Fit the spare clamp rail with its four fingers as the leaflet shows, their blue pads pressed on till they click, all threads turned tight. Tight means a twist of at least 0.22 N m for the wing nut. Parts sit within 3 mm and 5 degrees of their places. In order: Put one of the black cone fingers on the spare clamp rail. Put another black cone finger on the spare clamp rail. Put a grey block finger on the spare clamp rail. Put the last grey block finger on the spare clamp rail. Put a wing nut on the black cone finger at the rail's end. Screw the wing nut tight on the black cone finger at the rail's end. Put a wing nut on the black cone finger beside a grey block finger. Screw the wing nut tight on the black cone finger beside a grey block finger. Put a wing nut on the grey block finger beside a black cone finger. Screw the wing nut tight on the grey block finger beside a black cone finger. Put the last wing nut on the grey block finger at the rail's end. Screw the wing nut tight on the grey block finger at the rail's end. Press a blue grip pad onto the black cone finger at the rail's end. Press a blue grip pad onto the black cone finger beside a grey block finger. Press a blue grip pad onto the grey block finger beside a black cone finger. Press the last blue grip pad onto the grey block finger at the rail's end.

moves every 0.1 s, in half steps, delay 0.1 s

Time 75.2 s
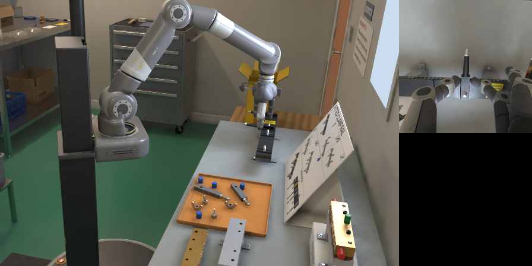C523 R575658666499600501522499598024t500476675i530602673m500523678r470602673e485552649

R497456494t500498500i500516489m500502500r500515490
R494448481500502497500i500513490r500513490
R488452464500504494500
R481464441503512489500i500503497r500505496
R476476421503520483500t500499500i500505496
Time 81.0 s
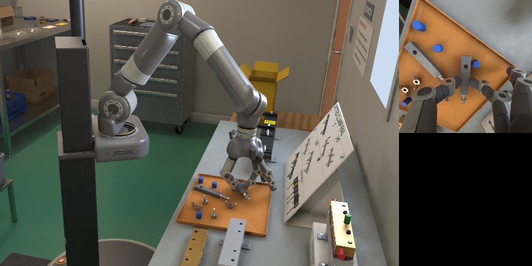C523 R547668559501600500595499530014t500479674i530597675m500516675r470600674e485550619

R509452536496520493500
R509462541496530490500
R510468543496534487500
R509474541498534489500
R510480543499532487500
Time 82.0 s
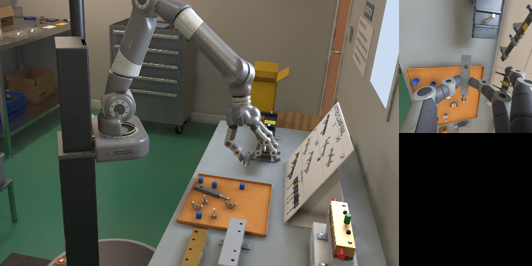C523 R554654582522597491593477472014t500479674i530595676m500516675r470599675e462539630

R507488546506532486500
R510490546509532486500
R511490544510532488500
R510492546513532491500
R511490547514532495500
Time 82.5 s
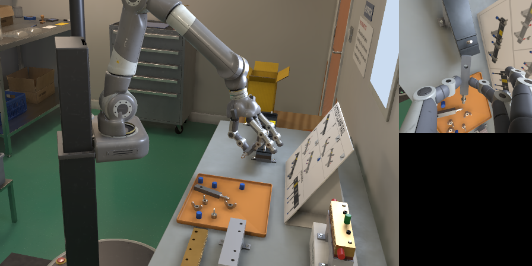C523 R557651595530595491576470443014t500479674i530595676m500516675r470599675e454538631

R511490547516532499500
R514490547516532502500
R513490546515532505500e519504523
R511492544515532508500
R513490546514532509500
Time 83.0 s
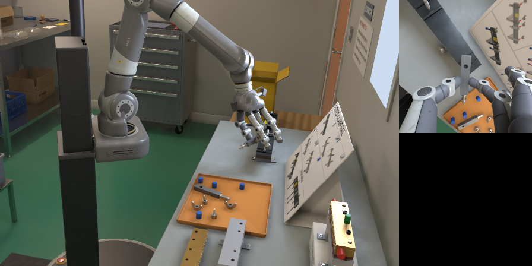C523 R560649608525597496555482418014t500479674i530595676m500516675r470599675e457538635

R513490543512532510500
R513492546511532512500
R513492546508532512500
R513492546508532512500
R511492544508532512500
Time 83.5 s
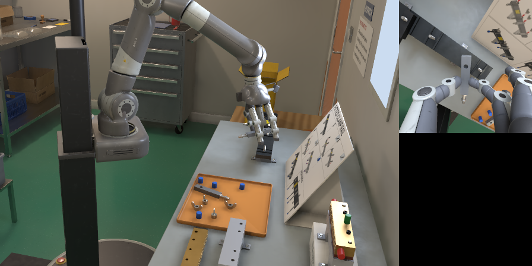C523 R564647621513599499527495404014t500479674i530595676m500516675r470599675e465541643

R513492543505534511500
R513492546505534511500
R514494547504534510500
R514496547501534510500
R514498550501534510500
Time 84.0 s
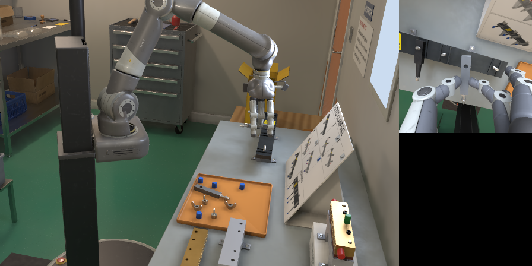C523 R568645634502600500494500400014t500479674i530595676m500516675r470599675e473546653

R513500549503526506500
R510506543501516501500
R505512526500508500500
R501518510
R499514501
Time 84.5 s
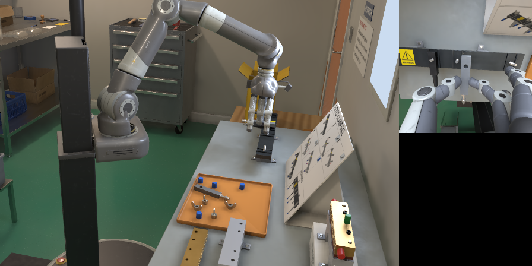C523 R570648644499600500479500402014t500479674i530595676m500516675r470599675e477550658

hold
R499500499
R499500499
hold
hold
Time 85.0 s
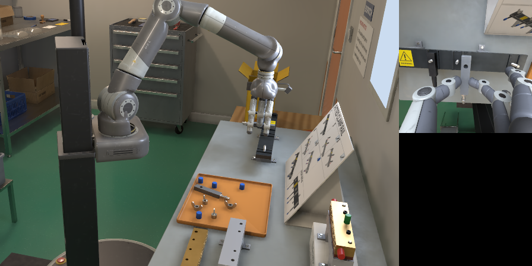C523 R570649644500600500479500402014t500479674i530595676m500516675r470599675e477550658

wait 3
R498502510501500499500
R499504520503500497500
R499508523
R498510518503500497500
R500510511
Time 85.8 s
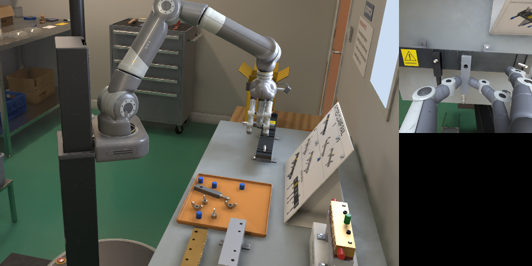C523 R571651648501600502480502402014t500479674i530595676m500516675r470599675e477550659

R498506507
R498506504
R499508501
R499510499
R499512499
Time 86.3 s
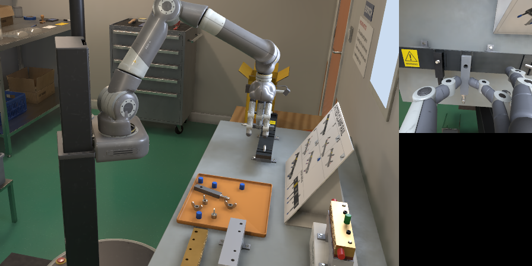C523 R571653649501600502480503402014t500479674i530595676m500516675r470599675e477551660

R497516500
R497518500
R497516500
R499512499
R499506499
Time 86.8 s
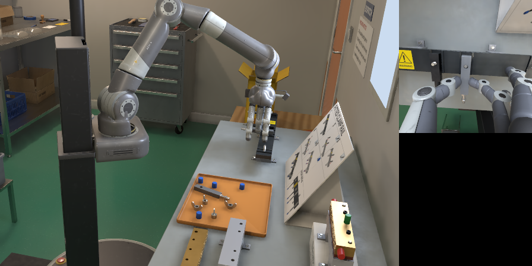C523 R571658649501600502480503402014t500479674i530595676m500516675r470599675e479552661

hold
hold
R497502500t500516493m500476489r500499500
R497504500t500506498m500492497
Rt500499500m500501500r500501500
Rt500498500m500501500r500501500
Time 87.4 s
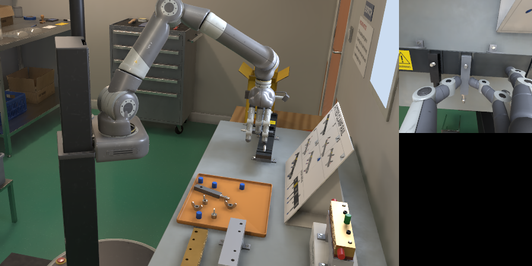C523 R571659649502600502480503402015t500479674i530595676m500517676r470597675e479552661

hold
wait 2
R499480499
R496462496
R487460477500492497500i500504498m500501500r500503498
R476470460499482493500t500499501i500515492m500504501r500514492
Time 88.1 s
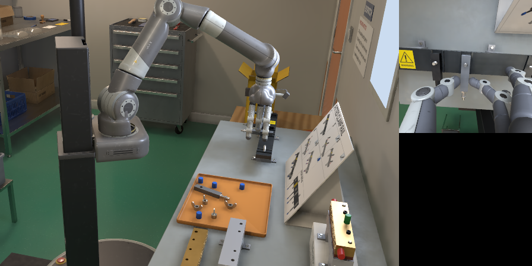C523 R570653648502600502480503402018t500477674i530595676m500518676r470599675e476549658

R472482452499472490500t500498501i500517491m500505502r500519487
R475492455499466490500t500498501i500516490r500518487
R477498458497464491500i500514490m500503501
R477500461495464491500i500512491r500508493
R476500462493466490500t500499500i500509493r500508493
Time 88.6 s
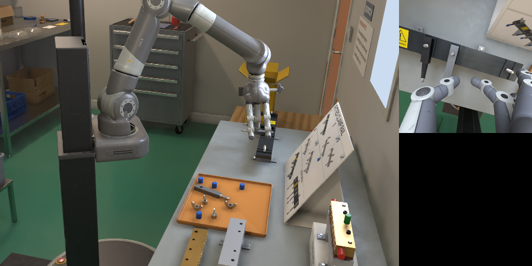C523 R564650636510599503510502401025t500475675i530618662m500523678r470616664e466542647

R476500462493466490500
R477502461492466491500r500507494
R480502461492466491500r500503497
R479504463492466491500r500505496
R477504464489466491500r500505496
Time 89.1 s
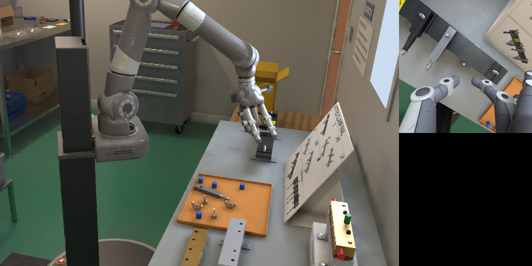C523 R559651626519598501543492410026t500474675i530624657m500524678r470620662e457538638

R477504464489468491500r500505496
R479504463488468493500r500503497
R477506461486466494500
R477506464486466494500r500502498
R477504464486468494500
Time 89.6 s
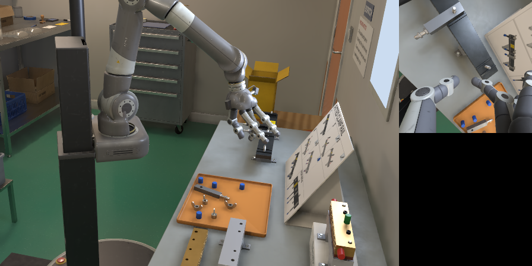C523 R553652615527596497568479430026t500474675i530624657m500524678r470622660e449537630

R479504463486468497500r500504496
R479506463486468500500
R479506460486466502500
R477504461487466504500
R479504463486468505500r500504496
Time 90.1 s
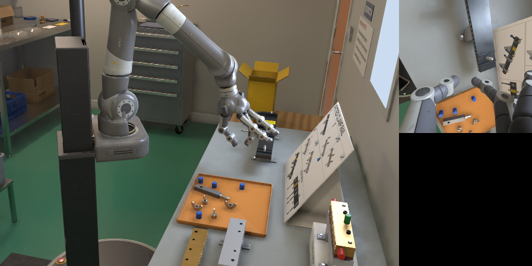C523 R548654604530595494586470459026t500474675i530624657m500524678r470622660e444536626

R480506464488468508500
R481506463490466510500
R480504461490466512500
R480504461490466512500
R481506463491468511500
